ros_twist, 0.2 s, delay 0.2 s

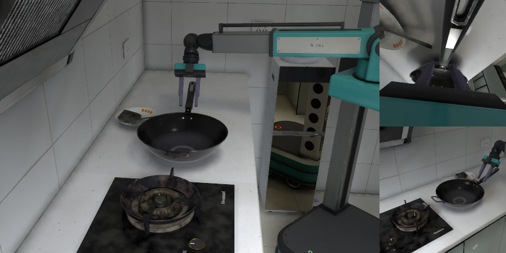R 529 -519 114, 40 41 -82, -71 70 1, 52. Camera 1480 657 719, -57 -70 -43, -78 63 1

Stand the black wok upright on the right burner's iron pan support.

twist: {linear: {x: 0.015, y: 0.014, z: -0.072}, angular: {x: 0.00, y: 0.00, z: 0.00}}
gripper: {position: 0.052}
